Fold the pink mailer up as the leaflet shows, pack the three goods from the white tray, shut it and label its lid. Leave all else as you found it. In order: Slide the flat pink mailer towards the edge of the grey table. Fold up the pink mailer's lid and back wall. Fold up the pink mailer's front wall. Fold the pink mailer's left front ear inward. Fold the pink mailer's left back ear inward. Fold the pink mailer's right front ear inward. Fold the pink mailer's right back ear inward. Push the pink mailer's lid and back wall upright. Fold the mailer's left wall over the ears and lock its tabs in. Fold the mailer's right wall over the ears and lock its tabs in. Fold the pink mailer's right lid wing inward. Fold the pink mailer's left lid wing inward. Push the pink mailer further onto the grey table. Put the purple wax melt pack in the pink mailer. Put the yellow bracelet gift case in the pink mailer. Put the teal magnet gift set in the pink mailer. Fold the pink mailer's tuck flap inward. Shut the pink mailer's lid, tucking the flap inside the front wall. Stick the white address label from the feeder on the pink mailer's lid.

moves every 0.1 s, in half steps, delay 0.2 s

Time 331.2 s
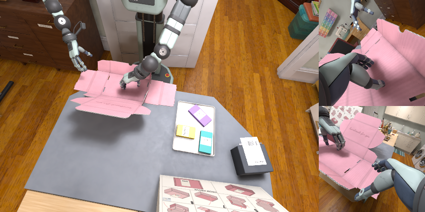C562 R417672402554584490486497401081t513490603i518589604m503589605r489590602e364607490 L475683372501600501600499499055t513494605i517427606m503427605r490425602e533593417

R502508504501508498500 L503520502
hold
Lm500497501
Li500498500
Lm499496501
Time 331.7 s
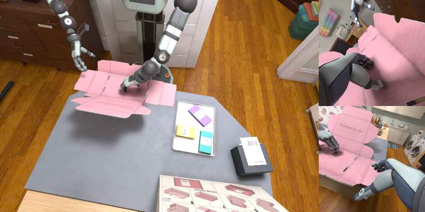C562 R417675404555582484472500404081t513490603i518589604m503589605r489590602e363609491 L475688372500600499600500499054t512495605i517428605m504428605r490425602e532598415

Li500497500
R501500498 Lm499495501
R502500497
Li500496500m499495501
R501500498 Lm499494501
Li500496499
Lm499494501
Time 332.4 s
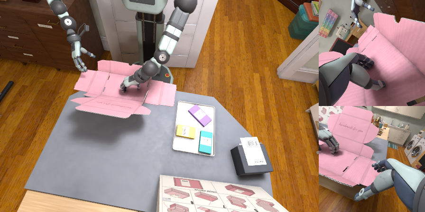C562 R417676404555582484472500404081t513490603i518589604m503589605r489590602e364609491 L475688372500600499600500499055t513495605i518428605m503428605r490425602e532598415

R519512495 L505522503501500498500m499494501
R552534490 L505524503502500501500i500500501m499493501
R556538470 L508526502t500499500i500502501m499492502
R525520440e524500433 Lt500498500
R510504430500498500500e524502442
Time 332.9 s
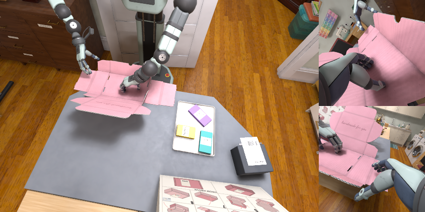C562 R423680402555582484472500404081t513490603i518589604m503589605r489590602e365608485 L474688372499600499600501499058t513497604i518424605m503427605r490425602e532598415

R521500436500496500500e528498442 Lt499498500i500503500
R542500450499494502500 Lt499498500m500493502
R564500469501496505500
R576498479504500509500 Lt499497501i500502500
R576498484502500513500
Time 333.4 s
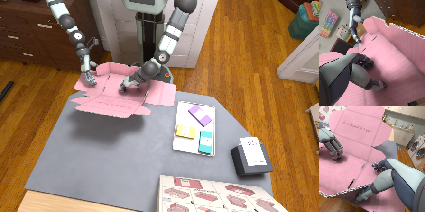C562 R431682387555582486476500403081t513489603i518589604m503589605r489590602e373608468 L475688372499600499600501499057t513496604i518426605m503427605r490425602e532599415

R531500495500500504500 Lt498496501
R453504510497502489500t508501501 L507526504i500499500m499492501
R395502523494498474500 Li500499500
R376494531491490463500t502500500 Lt497498500
R396494512493488468500t499499500
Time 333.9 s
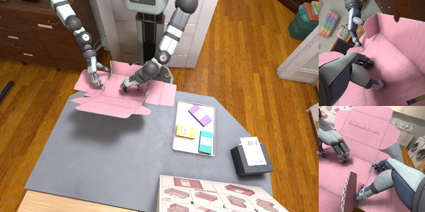C562 R435681386556582486476500403081t513490603i518589604m503589605r489590602e377606462 L475688372499600499600501499055t514494605i518427605m504425606r490425602e532598416

R424498475 Lm499494501
R451500437e513512468 Lt498497500
R463502412
R472502408
R484500415500500500500
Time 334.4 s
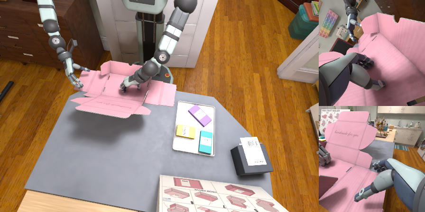C562 R412680380570571487482500402081t513489603i518589604m503589605r489590602e369613473 L475688372499600499600501499056t513495605i518427605m503426605r490425602e532598415

R513500434 Lm499494502
R551502460
R564500488 Lt497497500
R552500523
R536500546
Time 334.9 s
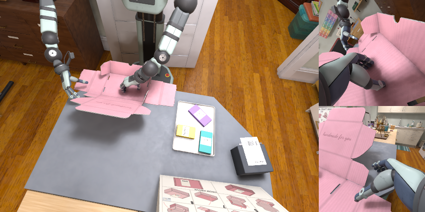C562 R416680363570570488483500402081t513489603i518589604m503589605r489590602e380616457 L475688372499600499600501499057t513496604i518427605m503426605r490425602e532598415

R528500555 Lt497497500
R540504560501500505500e478492531
R562504561504498514500i499495502 Lt497496500
R577500542506498522500i500496501
R584504511506498529500i500497501
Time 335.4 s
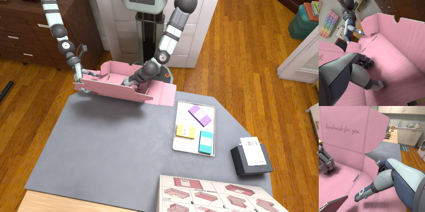C562 R427680377567573487481499402081t513489603i518591604m503589605r489590602e375613464 L475688372499600499600501499057t513496604i518427605m503427605r490425602e533598415

R586508487505498531500 Lt497495500
R586508475506500529500i501497501 Lm500493501
R569506484506500522500
R538502506i501500500
R510502503i501501500
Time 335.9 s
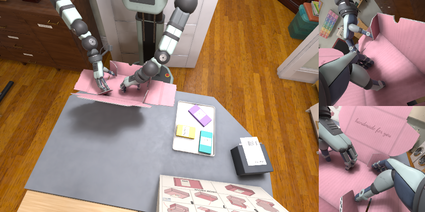C562 R448682378547588491482500402081t512489603i517587605m503589605r489590602e387604452 L475688372499600499600501499056t513495604i518427605m503426605r490425602e533598415

R492502474500500500500i501502499
R474500473 Lm500495502
R448498510i500502499 Lm500495502
R423492534499500490500e429510563 Lt496496501
R403486537495500472500 Lm499496502
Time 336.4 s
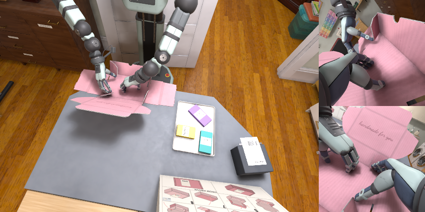C562 R447682376545589492482500402081t513490603i518586605m503589605r489590602e391603449 L475688372499600499600501499056t513495604i518427605m504425605r490425602e533598415

R410488529494500467500 Lm499496501
R443494516495500476500 Lt495497500m499496501
R475498504497500489500 Lt497499500m500497501
R495500497 Lt500495500i500503500m501500500
Lt500490500i500506500m500502500
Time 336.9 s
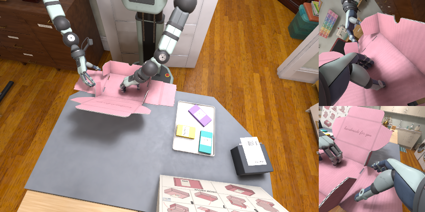C562 R427679384562578488482499402081t513490603i518586605m503589605r489590602e373608467 L474688372499600499600501499057t513496605i518427605m503427605r490425602e533598415

R501500498 Lt500487500i500507500m500503500
Lt500488500i500505500
R498506483493496489500t500508501i500498500m500496500r500497500 Lt500491500i500503500m500502500
R490518453478488469500t500511501i500495500m500493500r500493500 Lt499492500i500502500
R481522432471480463500t500511501i500492500m500490500r500490500 Lt500493500i500501500m500501500
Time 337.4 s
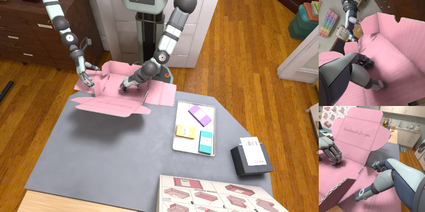C562 R427678383563577488483499402081t513490603i518586605m503589605r489590602e372608469 L474688372499600499600501499055t513496605i518429605m504427605r490425602e532598415

R482518427473476471500i500494499m500489500r500489500 Lt499495500i500501500
R493512432482476483500t500505500m500495500r500496500 Lt499496500i500499500
R506508437491476492500i500502499m500495500r500496500 Lt499496500m500499500
R524506449497482498500i500499499r500497500 Li500498500
R549506466500492500500t500504500i500499500 Lt499497500
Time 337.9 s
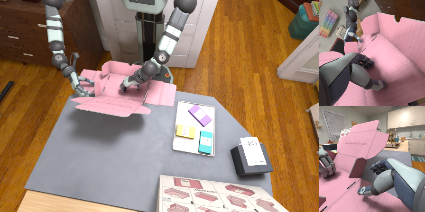C562 R424682366582556490501482402061t513502604i518575606m503577605r490578602e380627458 L474688372499600499600501499055t514496604i518430605m504428605r490425602e532598415

R552502490496498500500t499500500i500501500r500500499
R531494518488500500500t500501500i500499500r500499500
R518486538485502498500t500499500i500499500
R515484543485502498500r500499500
R517490535486510501500i500498500 Lt499498501
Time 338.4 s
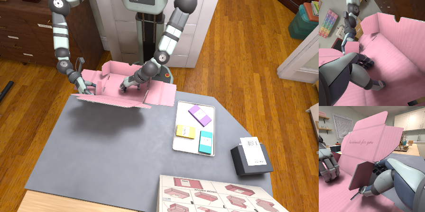C562 R433682363583555492507475403058t512505604i517576605m503575605r490576602e387631452 L475688372499600499600501499055t514496604i518429605m504427604r490425602e532598415

R521498519485528503500 Li500498501
R525502509483540502500i501498500e483512522
R524504502484544500500i501498500e494526515 Lt499498500
R521510500488536500500 Li500497500
R516516500495518501500 Lt499497500
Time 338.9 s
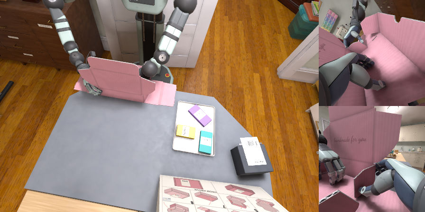C562 R438681369577553465485461409058t512504604i517575605m503575605r490575602e379629459 L474688372499600499600501499055t514496605i518430605m504427605r490425602e532598415

R512530500
R507544500t500499500 Lt499498500
R506542501i501496501
R506534501
Rt491494500i501495501
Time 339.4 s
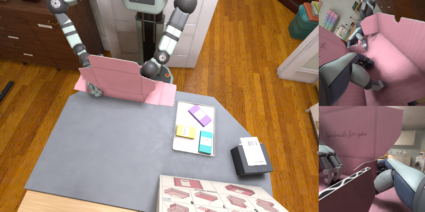C562 R439685368572551453474457413055t519508604i518577605m503575605r490575602e381635459 L475688372499600499600501499056t513496604i518429605m504427605r490425602e532598415

R509524500t490492500i500494501
Rt488491500
Rt487490499 L510504506
Rt485490499i499494500 L518468508503500502500t500499500i500496500m500499500
Rt484489499 L526418508502502508500t500502500i500497500m500498500r500499500
Rt483489499 L533378507500504516500m500498501
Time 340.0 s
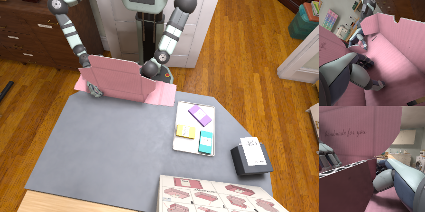C562 R439686368573550454474458413054t522508604i518575606m503575605r490575602e381636459 L475688372500600500600500499055t512495604i517428605m504427605r490425602e533598415

Rt481489499 L551392508502506524500
Rt479488498i500499500 L575436506505508528500r500499500e598496510
Rt478487497 L602472503505510531500
Rt476487497i501499500 L624488504503510534500
Rt475487496i501500500 L634500507505510535500
